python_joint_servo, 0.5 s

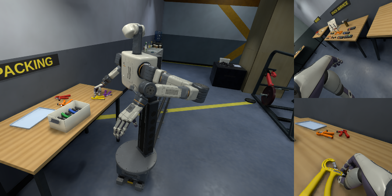R joints 105 135 -147 101 139 -13 -41, 212 -539 14, 28 41 -87, 81 -58 -1, 4, tips 16 33 124, 16 59 125, 7 44 70, -10 40 62, -21 40 57. L joints 105 108 -96 124 -103 65 -157, 399 481 303, 0 1 -100, -100 -8 0, 96, tips 15 12 123, 21 -106 124, 4 -106 125, -13 -107 122, -28 -104 102. Torso joints 750. Base. Camera 688 1000 767, -55 -71 -44, -81 58 7
right.servo_j([1.829, 2.353, -2.561, 1.754, 2.420, -0.231, -0.711])
right.gripper.move(0.004)
right.move_thumb(0.016, 0.033, 0.124)
right.move_index(0.016, 0.059, 0.125)
right.move_middle(0.007, 0.044, 0.070)
right.move_ring(-0.010, 0.040, 0.062)
right.move_little(-0.021, 0.040, 0.057)
left.servo_j([1.837, 1.892, -1.681, 2.169, -1.806, 1.134, -2.742])
left.gripper.move(0.096)
left.move_thumb(0.015, 0.012, 0.123)
left.move_index(0.021, -0.106, 0.124)
left.move_middle(0.004, -0.106, 0.125)
left.move_ring(-0.013, -0.107, 0.122)
left.move_little(-0.028, -0.104, 0.102)
torso.move(0.750)
base.move(0.000, 0.000, 0.000)

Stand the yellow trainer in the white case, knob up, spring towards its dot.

right.servo_j([1.761, 2.343, -2.515, 1.811, 2.421, -0.213, -0.684])
right.gripper.move(0.000)
right.move_thumb(0.016, 0.043, 0.121)
right.move_index(0.018, 0.049, 0.122)
right.move_middle(0.007, 0.044, 0.065)
right.move_ring(-0.010, 0.041, 0.056)
right.move_little(-0.021, 0.041, 0.053)
left.servo_j([1.837, 1.893, -1.681, 2.168, -1.805, 1.133, -2.744])
